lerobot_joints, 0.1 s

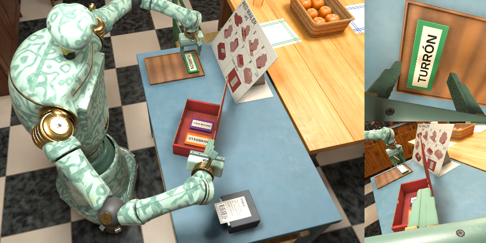R joints 62 40 -24 82 143 -92 -29, 598 -191 272, 15 95 -27, 99 -16 0, 0. L joints 84 73 -80 96 114 -99 -20, 486 448 72, 0 0 -100, -96 -29 0, 73. Torso joints 237. Base. Camera 558 -774 1213, -6 58 -82, 100 9 -1
{"right_j1.pos": 62.1, "right_j2.pos": 39.9, "right_j3.pos": -24.0, "right_j4.pos": 82.0, "right_j5.pos": 142.9, "right_j6.pos": -92.4, "right_j7.pos": -29.1, "right_grip.pos": 0, "left_j1.pos": 83.6, "left_j2.pos": 72.9, "left_j3.pos": -80.1, "left_j4.pos": 95.7, "left_j5.pos": 114.3, "left_j6.pos": -99.2, "left_j7.pos": -19.9, "left_grip.pos": 67, "t1.pos": 236.8, "forward.pos": 0.0, "left.pos": 0.0, "turn_left.pos": 0.0}

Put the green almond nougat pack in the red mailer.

{"right_j1.pos": 62.1, "right_j2.pos": 39.8, "right_j3.pos": -24.0, "right_j4.pos": 82.0, "right_j5.pos": 142.9, "right_j6.pos": -92.4, "right_j7.pos": -29.0, "right_grip.pos": 0, "left_j1.pos": 82.0, "left_j2.pos": 72.2, "left_j3.pos": -80.3, "left_j4.pos": 95.1, "left_j5.pos": 112.5, "left_j6.pos": -97.0, "left_j7.pos": -20.6, "left_grip.pos": 67, "t1.pos": 236.8, "forward.pos": 0.0, "left.pos": 0.0, "turn_left.pos": 0.0}
